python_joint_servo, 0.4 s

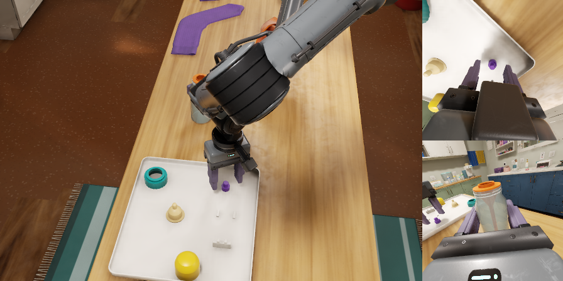R joints 22 25 -99 73 52 15 -134, 402 15 85, 70 71 0, 71 -70 0, 58. L joints 68 50 -122 109 -46 -28 80, 299 264 39, 0 0 -100, -89 -46 0, 54. Torso joints 686. Camera 235 1058 947, 9 -71 -70, -99 -13 0
right.servo_j([0.378, 0.441, -1.733, 1.279, 0.916, 0.254, -2.341])
right.gripper.move(0.058)
left.servo_j([1.188, 0.868, -2.129, 1.910, -0.806, -0.493, 1.394])
left.gripper.move(0.054)
torso.move(0.686)

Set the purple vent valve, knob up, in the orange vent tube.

right.gripper.move(0.052)
left.servo_j([1.168, 0.855, -2.129, 1.880, -0.785, -0.492, 1.379])
left.gripper.move(0.009)
